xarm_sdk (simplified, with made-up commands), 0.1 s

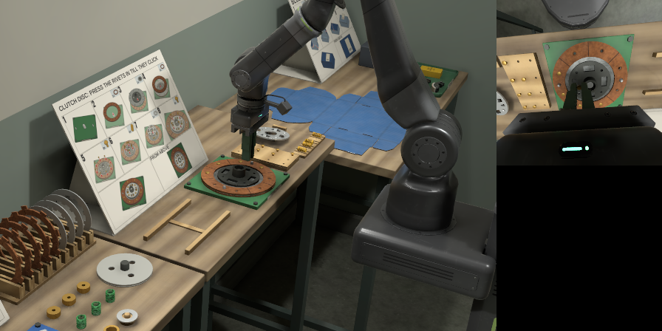R 487 -16 71, -1 0 -100, 1 100 0, 8. Base. Camera -200 1625 939, 34 -82 -45, -91 -42 7
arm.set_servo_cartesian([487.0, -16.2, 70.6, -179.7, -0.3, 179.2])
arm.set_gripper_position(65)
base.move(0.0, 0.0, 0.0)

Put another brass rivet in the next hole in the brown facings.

arm.set_servo_cartesian([508.0, 33.9, 69.9, -180.1, -0.1, 179.2])
arm.set_gripper_position(0)
base.move(0.0, 0.1, 0.0)
